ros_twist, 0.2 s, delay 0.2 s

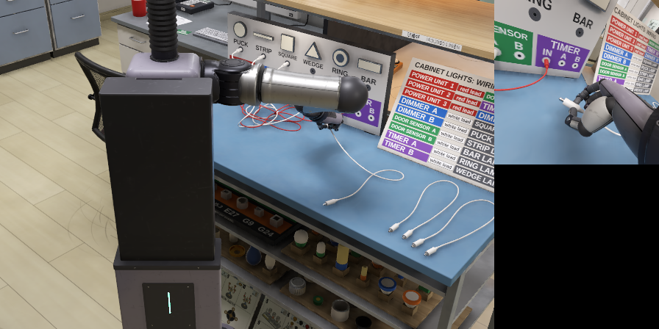R 380 -460 918, 46 1 -89, 18 -98 8, 1, tips 14 29 90, 16 47 92, 5 38 52, -9 35 47. Base. Camera -1272 -171 1796, 85 -2 -52, -1 -100 1

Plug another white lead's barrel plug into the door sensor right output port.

twist: {linear: {x: 0.173, y: 0.002, z: -0.014}, angular: {x: -0.07, y: 0.01, z: -1.07}}
gripper: {position: 0.000}
thumb: {thumb_x: 0.000, thumb_y: 0.000, thumb_z: 0.000}
index: {index_x: 0.000, index_y: 0.000, index_z: 0.000}
middle: {middle_x: 0.000, middle_y: 0.000, middle_z: 0.000}
ring: {ring_x: 0.000, ring_y: 0.000, ring_z: 0.000}
cmd_vel: {linear: {x: 0.000, y: 0.000}, angular: {z: 0.00}}
